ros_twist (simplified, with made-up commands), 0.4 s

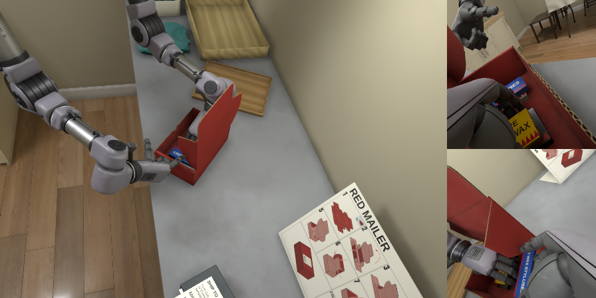R 495 -58 138, -49 80 -35, 86 36 -37, 73, tips 15 -12 123, 26 108 124, 5 44 74, -11 40 66, -27 37 60. L 480 109 17, -9 -3 -100, -16 99 -2, 68, tips 18 -4 124, 24 -86 126, 5 -88 124, -14 -88 122, -37 -88 109. Base. Camera 926 -482 986, -29 53 -80, 78 61 12

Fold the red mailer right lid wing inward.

right_twist: {linear: {x: 0.011, y: 0.085, z: 0.001}, angular: {x: 0.10, y: -0.06, z: -0.30}}
right_gripper: {position: 0.070}
right_thumb: {thumb_x: 0.000, thumb_y: 0.000, thumb_z: 0.000}
right_index: {index_x: 0.001, index_y: -0.003, index_z: 0.001}
right_middle: {middle_x: 0.000, middle_y: 0.000, middle_z: 0.000}
right_ring: {ring_x: 0.000, ring_y: 0.000, ring_z: 0.000}
right_little: {little_x: 0.000, little_y: 0.000, little_z: 0.000}
left_twist: {linear: {x: 0.000, y: 0.000, z: 0.000}, angular: {x: 0.00, y: 0.00, z: 0.00}}
left_gripper: {position: 0.065}
left_thumb: {thumb_x: 0.000, thumb_y: 0.003, thumb_z: 0.002}
left_index: {index_x: 0.000, index_y: 0.000, index_z: 0.000}
left_middle: {middle_x: 0.000, middle_y: 0.000, middle_z: 0.000}
left_ring: {ring_x: 0.000, ring_y: 0.000, ring_z: 0.000}
left_little: {little_x: 0.000, little_y: 0.000, little_z: 0.000}
cmd_vel: {linear: {x: 0.000, y: 0.000}, angular: {z: 0.000}}
